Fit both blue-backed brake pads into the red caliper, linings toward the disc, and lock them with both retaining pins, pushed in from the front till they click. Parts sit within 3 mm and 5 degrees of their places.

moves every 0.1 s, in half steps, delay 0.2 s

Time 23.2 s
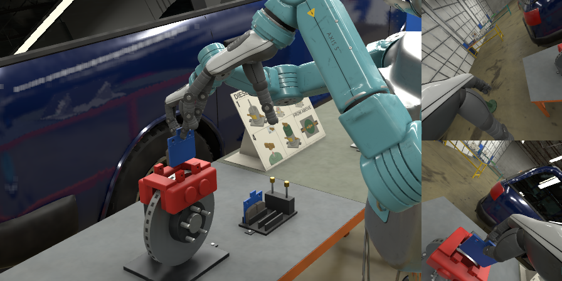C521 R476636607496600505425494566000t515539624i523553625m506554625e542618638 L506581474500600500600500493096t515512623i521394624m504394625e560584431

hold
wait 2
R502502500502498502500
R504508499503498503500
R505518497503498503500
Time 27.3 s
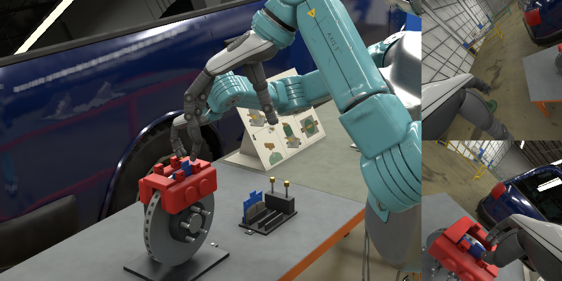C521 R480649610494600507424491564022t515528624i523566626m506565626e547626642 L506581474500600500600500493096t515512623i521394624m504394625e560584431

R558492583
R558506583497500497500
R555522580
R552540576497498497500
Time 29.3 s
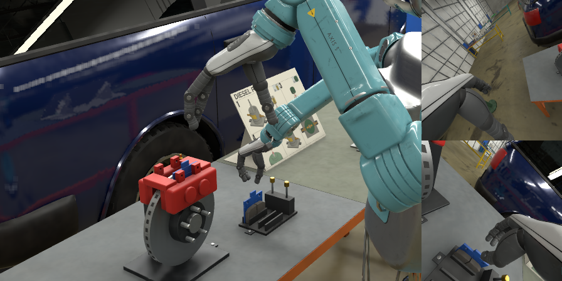C521 R522698670500600500422500563022t515528624i523566626m506565626e602621684 L506580474500600500600500493096t515512623i521394624m504394625e560584431

hold
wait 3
R500508500t500501500i501498500m500499500
R500520502
R500532502
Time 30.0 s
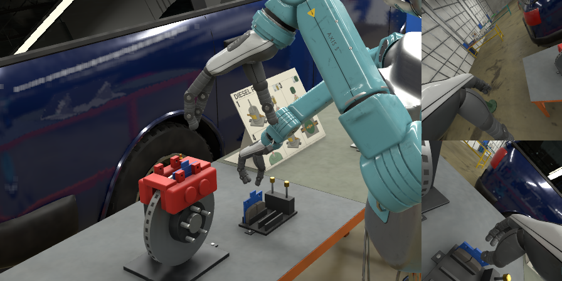C521 R522699670500600500422500563022t515528624i523566626m506565626e602621684 L506581474500600500600500493096t515512623i521394624m504394625e560584431

R500540500
R502542500
R502538500
R500526500
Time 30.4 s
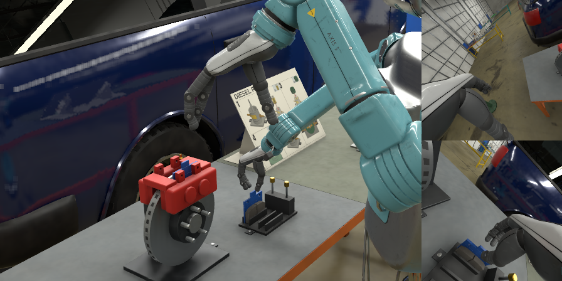C521 R522705670500600500422500563020t515529624i524564626m506565626e602625682 L506581474500600500600500493096t515512623i521394624m504394625e560584431

R500516500500502500500
R500508500
hold
hold
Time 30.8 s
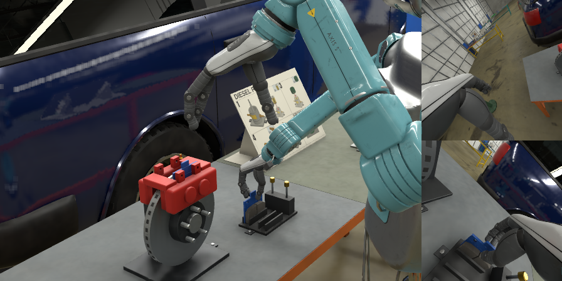C521 R522711670500600500423500564020t515529624i524564626m506564626e601629680 L506581474500600500600500493096t515512623i521394624m504394625e560584431

Rt500503500i500496500m500497500
Rt500505500i500493500m500495500
Rm500494500
Rt500505500i499493500m500494500
Rt500505500i499493500m500494500
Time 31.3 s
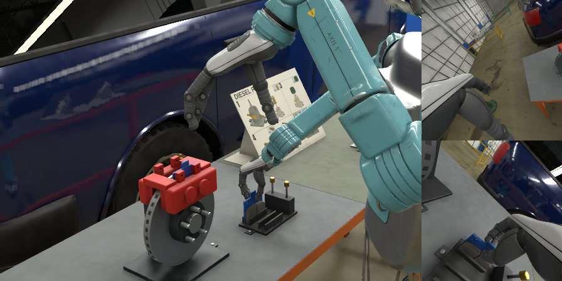C521 R522711670500600500423500564013t515532624i524560626m506561626e601629680 L506581474500600500600500493096t515512623i521394624m504394625e560584431

Rt500505500i500493499m500494500
Rt500505500i500495499m500494500
Rt500503499m500499499
Rt501509497i498494498m500498498
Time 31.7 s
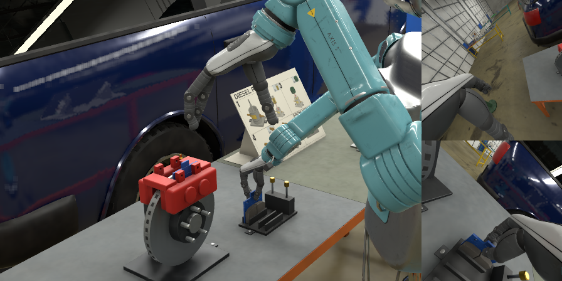C521 R522711670500600500423500564003t515536625i524553626m506554626e601629680 L506581474500600500600500493096t515512623i521394624m504394625e560584431

Rt501514495i498492497m499495497
Rt502515494i497491496m499494496
R500496500t502515495i497490497m499493497
R500490500
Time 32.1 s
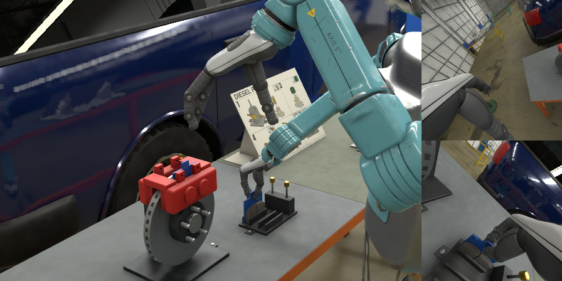C521 R522711670500600500423500564000t515538624i524553626m506553625e601629680 L506581474500600500600500493096t515512623i521394624m504394625e560584431

R498476500
R498462500i498490496m500494497e499472513
R500450500
R500444500
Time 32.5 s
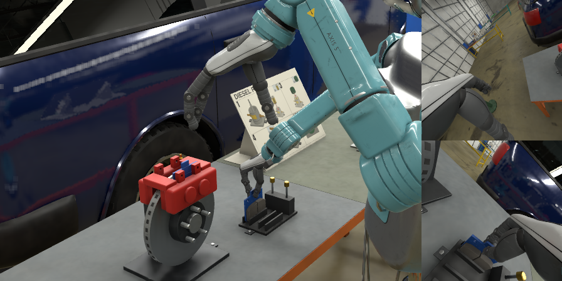C521 R522707670500600500423500564000t515537625i523552626m506553625e601626681 L506580474500600500600500493096t515512623i521394624m504394625e560584431

R500454500
R500468500
R500484500
hold
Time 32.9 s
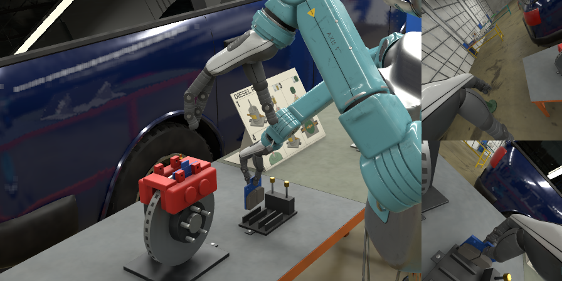C521 R522698670500600500423500564000t515537625i524551626m506553625e602620684 L506581474500600500600500493096t515512623i521394624m504394625e560584431

hold
R500488498
R497474495
R492452492
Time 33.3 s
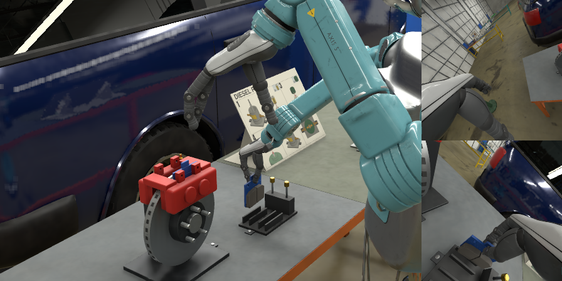C521 R522697670500600500423500564000t515537625i524551626m506553625e602619684 L506581474500600500600500493096t515512623i521394624m504394625e560584431

R489434486
R481416480500502500500
R474406475
R469400470500502498500
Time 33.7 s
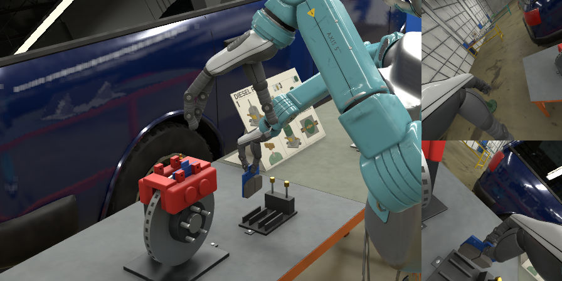C521 R520684667500600500423500564000t515537625i524551626m506553625e601616685 L506580474500600500600500493096t515512623i521394624m504394625e560584431

R465398465498502498500
R461398462
R456400461500502500500e434512478
R451404456500504500500e420512471
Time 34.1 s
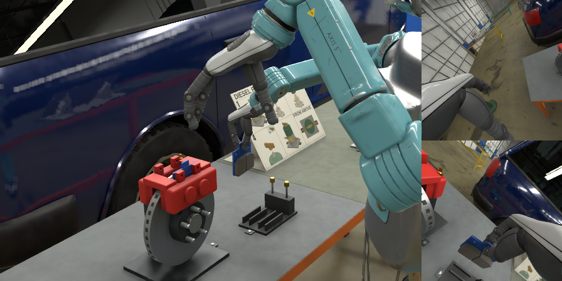C521 R512663660500600499424501565000t515537625i524551626m506553625e594617684 L506581474500600500600500493096t515512623i521394624m504394625e560584431

R446410451
R442416445500502498500
R440424442
R436440435500502500500t503516494i498492497
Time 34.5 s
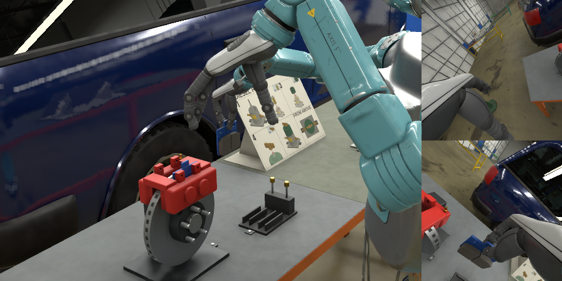C521 R501644650501600499425501567000t515537625i524551626m506553625e575619676 L506581474500600500600500493096t515512623i521394624m504394625e560584431

R430458428
R427478422500502500500
R424492419498502500500
R426500418498502502500
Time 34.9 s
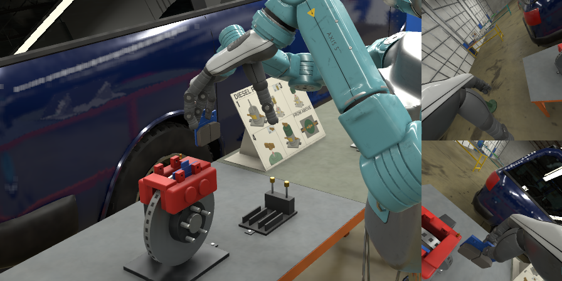C521 R486635636502600499426502568000t515537624i525552626m506553625e556617661 L506580474500600500600500493096t515512623i521394624m504394625e560584431

R431502421500502502500
R442504435500502502500e458480434
R455504449
R472502467
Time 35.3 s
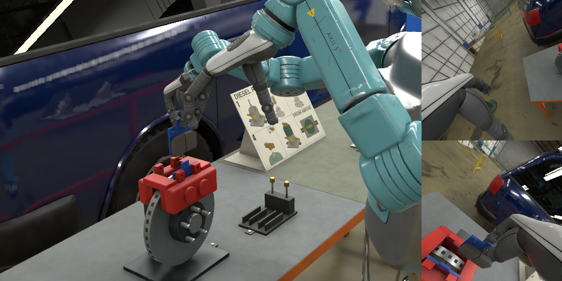C521 R472635619502600498427502569000t515538624i525552626m506553625e543613644 L506581474500600500600500493096t515512623i521394624m504394625e560584431

R483500481
hold
hold
hold
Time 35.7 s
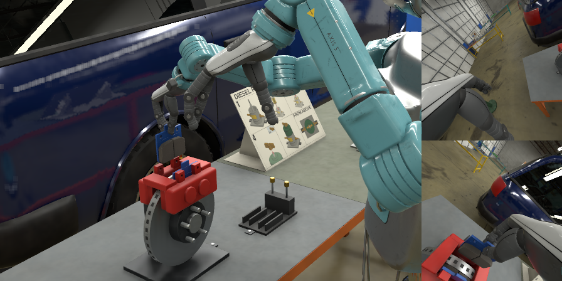C521 R467635614501600498428502569000t515538624i525552626m506553625e541612639 L506581474500600500600500493096t515512623i521394624m504394625e560584431

hold
hold
hold
hold
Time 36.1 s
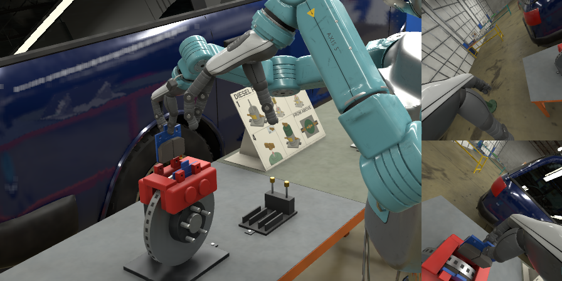C521 R467635615501600498427502569000t515538624i525552626m506553625e541612639 L506581474500600500600500493096t515512623i521394624m504394625e560584431

R502504500
R502510500498502502500t503516494i497491496m500495497
R500518500
R500526500
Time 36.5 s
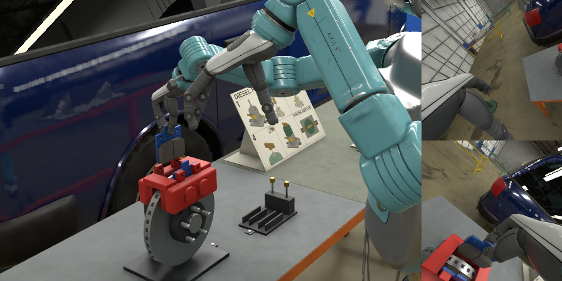C521 R468637615500600498428502569000t515538624i525551626m506554625e541613639 L506581474500600500600500493096t515512623i521394624m504394625e560584431

R498532502500502500500
R497536503
R497538503
R500538500
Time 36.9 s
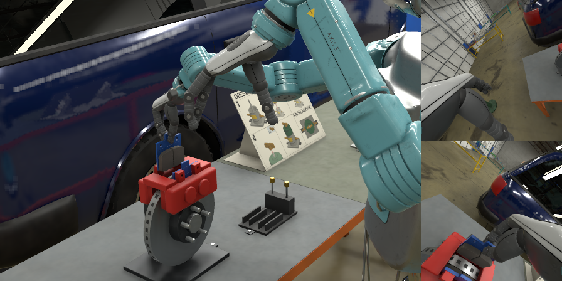C521 R467642615500600498429501570000t515538624i525552626m507554625e542616640 L506581474500600500600500493096t515512623i521394624m504394625e560584431

R500544500
R500544500
R502540500
R502530500
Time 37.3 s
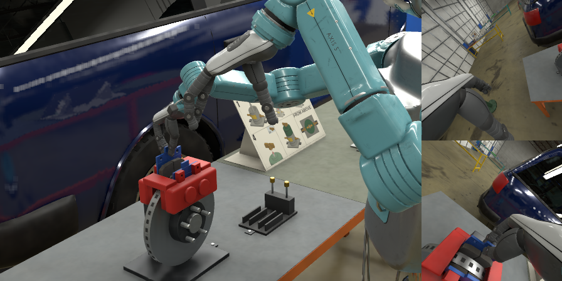C521 R467652615500600498429502570000t515538624i525552626m507554625e544620640 L506581474500600500600500493096t515512623i521394624m504394625e560584431

R500518500
R500508500
R500502498
hold
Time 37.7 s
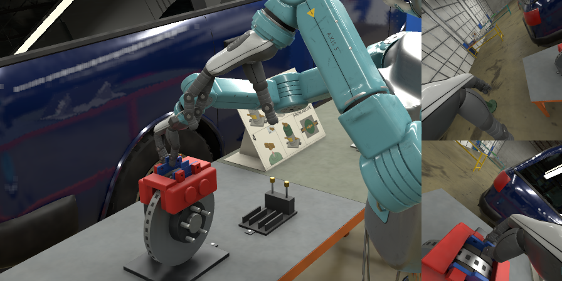C521 R467658615500600498429501570000t515538624i525552626m507554625e545624639 L506581474500600500600500493096t515512623i521394624m504394625e560584431

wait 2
R502502500t502508497i498495498m499497499
Rt500499500i500499500m500499500
Ri500501500m500501500
Rt500499500i500502500m500502500
Rt500498500i500503500m500503500
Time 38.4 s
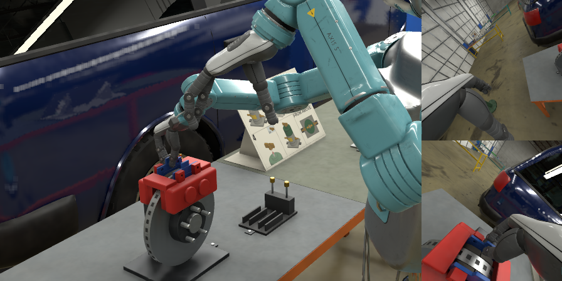C521 R467658615499600498429501570002t515536624i525553626m507554625e545624639 L506581474500600500600500493096t515512623i521394624m504394625e560584431

R500500500t500497500i500503500m500503500
Rt500492500i500512500m500508500
Rt500492500i499512500m500509500
Rt500495500i499509499
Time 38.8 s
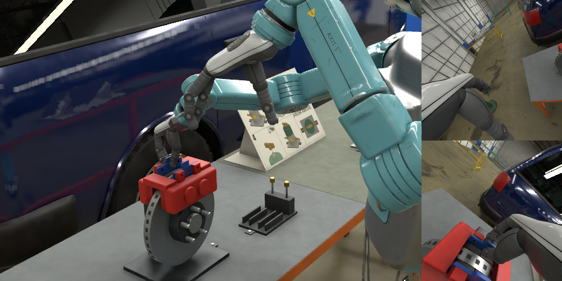C521 R467658615500600497429501570008t515534624i525556626m507558625e545624639 L506581474500600500600500493096t515512623i521394624m504394625e560584431

hold
hold
hold
R500496500m499500500
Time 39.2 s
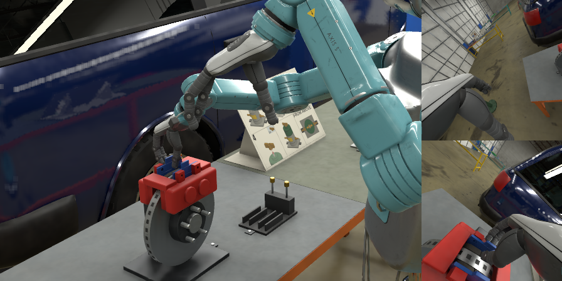C521 R467658615500600497429501570023t515528624i524566625m507566625e545624639 L506581474500600500600500493096t515512623i521394624m504394625e560584431

R500486500
R505472503
R510460510e500480518
R525456521500498500500
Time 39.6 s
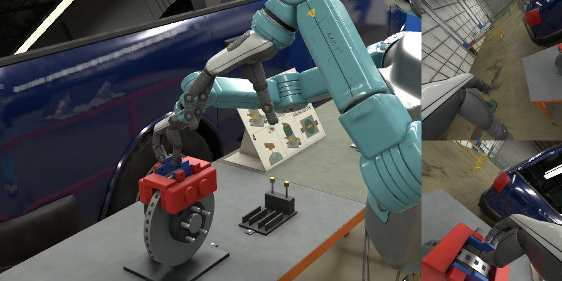C521 R468655615500600497429502570023t515528624i524566625m506566625e545623640 L506581474500600500600500493096t515512623i521394624m504394625e560584431

R545460537500496500500
R565470551500494500500
R578482562500492500500
R585494569502492500500
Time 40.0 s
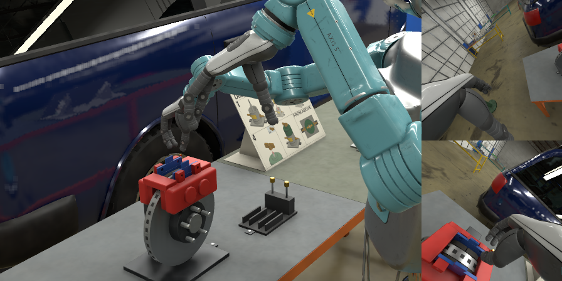C521 R474647620499600497427501568023t515528624i524566625m506566625e547621646 L506581474500600500600500493096t515512623i521394624m504394625e560584431

R589504568502492498500
R589516566500492498500
R586530562500492498500e595492577
R586542561502492498500
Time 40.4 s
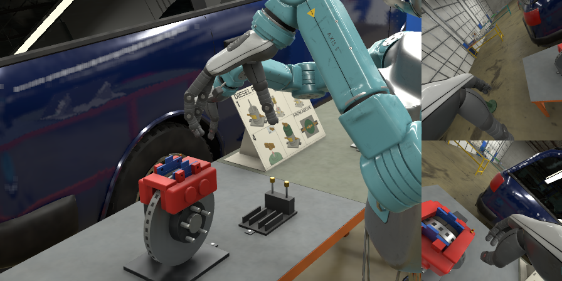C521 R492646634499600498423500564023t515528624i524566625m506566625e561623664 L506581474500600500600500493096t515512623i521394624m504394625e560584431

R584548561502492498500
R584548561500492498500
R583548559500492498500
R583548559500494500500
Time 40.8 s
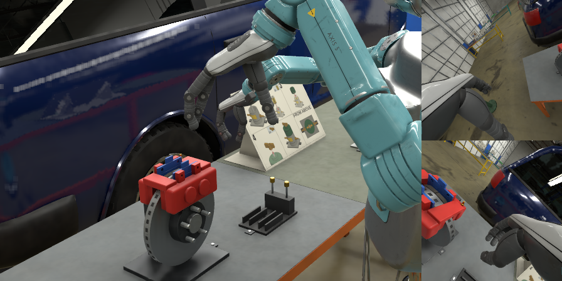C521 R513657649499600499419500559023t515528624i524566625m506566625e589617682 L506581474500600500600500493096t515512623i521394624m504394625e560584431

R583548559500494500500
R581548558500492500500
R578550556500492498500
R574552553500492498500
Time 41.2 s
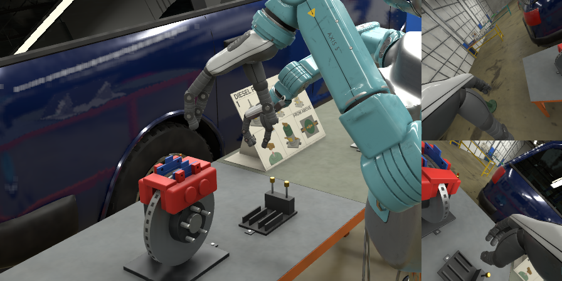C521 R530667661499600499416500554023t515528624i524566625m506566625e609596689 L506580474500600500600500493096t515512623i521394624m504394625e560584431

R564554547500492500500
R550560540500494500500
R535566535500494500500
R525566527
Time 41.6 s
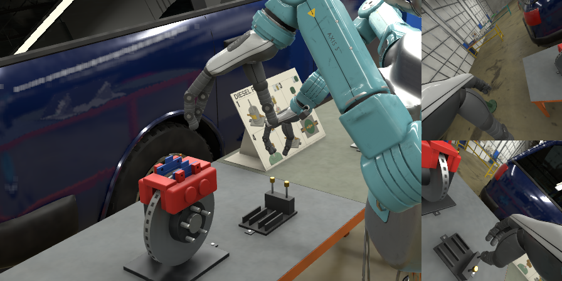C521 R543677670500600499413500550023t515528624i524566625m506566625e614584688 L506581474500600500600500493096t515512623i521394624m504394625e560584431

R519558522500496500500
R514546517
R509532512502498500500
R503516505
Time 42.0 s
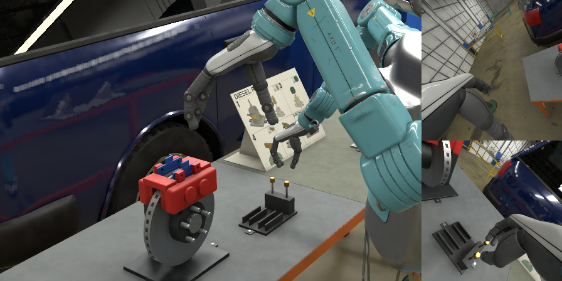C521 R548691676500600499412500547023t515528624i524566625m506566625e613589688 L506581474500600500600500493096t515512623i521394624m504394625e560584431

R502506502
hold
hold
hold
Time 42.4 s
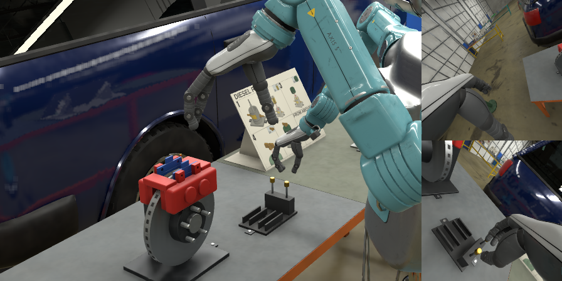C521 R549693677500600500412500547023t515528624i524566625m506566625e613590688 L506581474500600500600500493096t515512623i521394624m504394625e560584431

hold
R498508500
R498518500
R500532502
R500538500
R500538500
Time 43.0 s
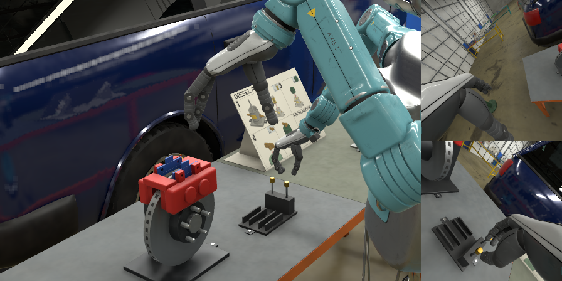C521 R549697677500600500411500547023t515528624i524566625m506566625e612593688 L506581474500600500600500493096t515512623i521394624m504394625e560584431

R500532500
R500522500
R500514500
hold
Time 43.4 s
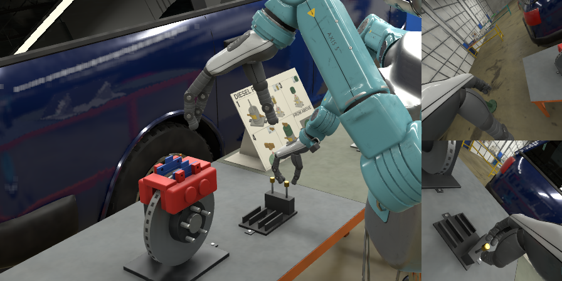C521 R549704677500600500412500547023t515528624i524566625m506566625e611599688 L506581474500600500600500493096t515512623i521394624m504394625e560584431

R500502500
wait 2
Rt500505500i500496500m500495500
hold
Rt500505500i500496500m500495500
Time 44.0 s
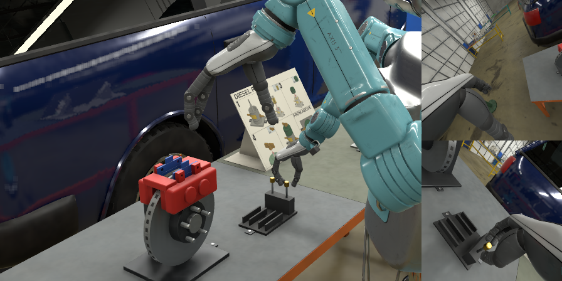C521 R549705677500600500412500547022t515529624i524566625m506565625e611600688 L506581474500600500600500493096t515512623i521394624m504394625e560584431

Rt500505500i500496500m500495500
Rt500504500i500496500m500495500
Rt500504500i500496500m500495500
Rt500500499i500495500
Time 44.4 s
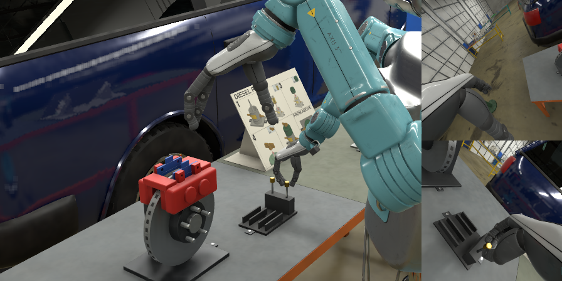C521 R549705677500600500412500547011t515534625i524561625m506560626e611600688 L506581474500600500600500493096t515512623i521394624m504394625e560584431

Rt500505499i499499500m500498499
Rt501512496i499496498m500495497
Rt502520493i498494497m500492496
R500498500t502520492i498492496m500491495
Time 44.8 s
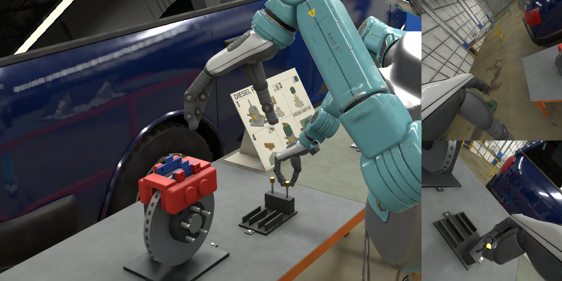C521 R549705677500600500412500547008t515535624i524559625m506557626e611600688 L506581474500600500600500493096t515512623i521394624m504394625e560584431

R500492500t502519493i498491497
R500478500m499490495
R500462500
R500444500t501518493
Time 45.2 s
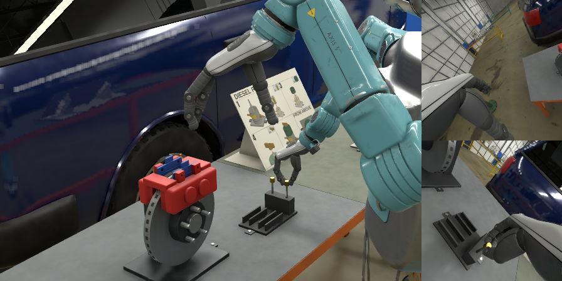C521 R549703677500600500412500547006t516537624i524559625m507557625e611600688 L506581474500600500600500493096t515512623i521394624m504394625e560584431

R500430500
R500434500
R500450500
R498470500
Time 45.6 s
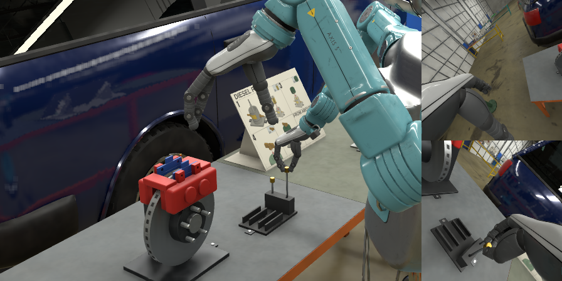C521 R549691678500600500412499547006t515537624i524559625m506557625e613590688 L506581474500600500600500493096t515512623i521394624m504394625e560584431

hold
hold
hold
R499500496502498502500
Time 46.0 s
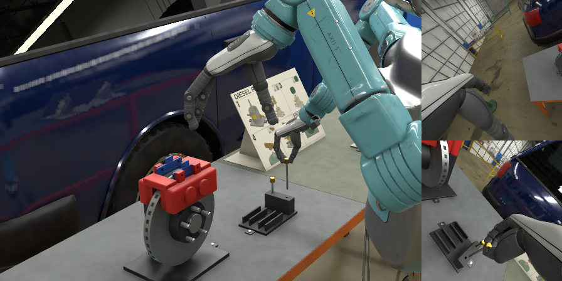C521 R549686677500600500412500547006t515537624i524559625m506557625e615584688 L506581474500600500600500493096t515512623i521394624m504394625e560584431

R494500493507494503500
R489500488515492505500
R483500481523490509500
R480500476527486512500
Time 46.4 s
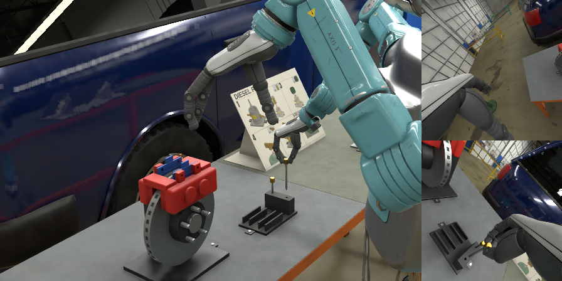C521 R548686677498600504410497544006t515537624i524559625m506557625e614584688 L506581474500600500600500493096t515512623i521394624m504394625e560584431

R478498474530484514500
R477500472532484515500
R475500473532484515500
R475502473532484515500
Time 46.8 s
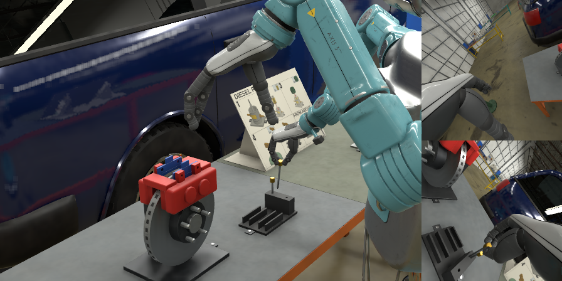C521 R543685673488597523407481533006t515537624i524559625m506557625e613592688 L506581474500600500600500493096t515512623i521394624m504394625e560584431

R478502474534484515500
R478502474534482515500
R477502472532482515500
R480502468532484515500
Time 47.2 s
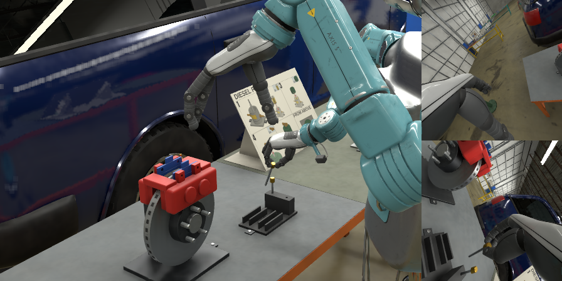C521 R537685667472584546408463512006t515537624i524559625m506557625e609608687 L506581474500600500600500493096t515512623i521394624m504394625e560584431

R483500461532484513500
R485498452532484513500e483558481
R488498445532484515500
R489498441534484515500
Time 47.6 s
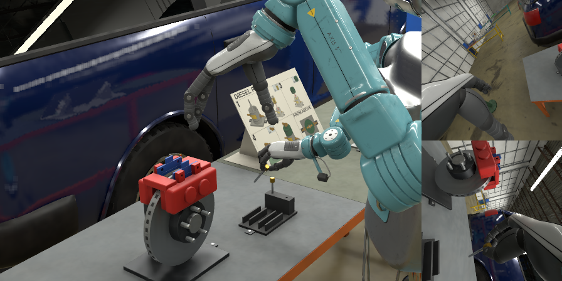C521 R533685659458568560412454491005t515537624i524559625m506557625e607621684 L506581474500600500600500493096t515512623i521394624m504394625e560584431

R491500441534484515500
R491498441532482515500t501517494
R491498441532482513500
R491498441532484513500
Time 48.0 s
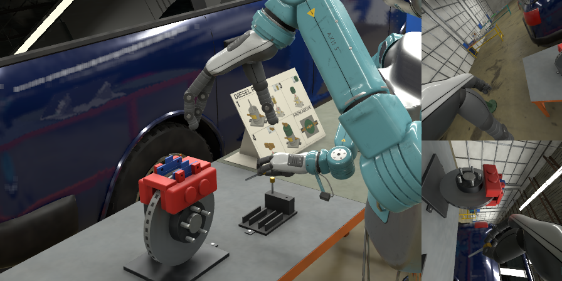C521 R530683647444547568420449469005t515537624i524559625m506557625e604633678 L506580474500600500600500493096t515512623i521394624m504394625e560584431

R488498439532484513500
R487492433530484514500e478538468
R487488425525486513500e476538465
R486482413523488509500e474540459
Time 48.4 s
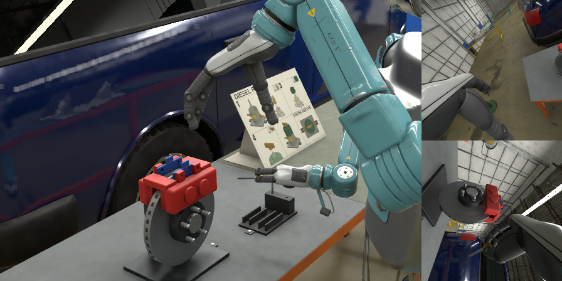C521 R527682634432525569430452448006t515537624i524559625m506557625e601643671 L506581474500600500600500493096t515512623i521394624m504394625e560584431

R484476403520490508500
R483472399518490508500
R481470398516490509500
R478470396516492507500
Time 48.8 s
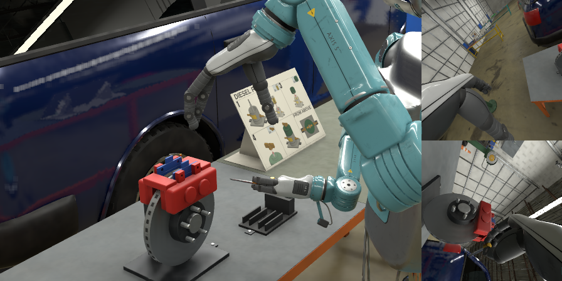C521 R523676614426509566437456436006t515537624i524559625m506557625e596652661 L506580474500600500600500493096t515512623i521394624m504394625e560584431

R476468397514492507500e461530435
R468464403512494506500e454524434
R459464409509494502500e454520434
R452464416e456514434
